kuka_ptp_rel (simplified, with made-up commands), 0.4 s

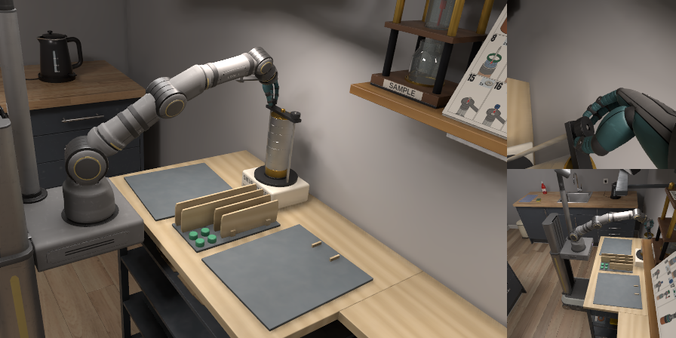R joints 14 48 32 38 1 52 -42, 698 57 1172, 27 2 -96, 76 61 23, 28, tips 12 16 104, 20 56 105, 5 56 106. Torso joints 579. Base. Camera -255 -1155 1663, 54 72 -44, 82 -56 8

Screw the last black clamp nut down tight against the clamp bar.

PTP_REL {A1 -19.64, A2 -9.44, A3 -27.98, A4 12.40, A5 -14.83, A6 -9.70, A7 56.89}
GRIP(10.7)
SET_thumb({thumb_x 1.3, thumb_y 14.0, thumb_z -2.6})
SET_index({index_x -0.3, index_y -7.0, index_z -1.5})
SET_middle({middle_x 0.0, middle_y -3.7, middle_z -2.0})
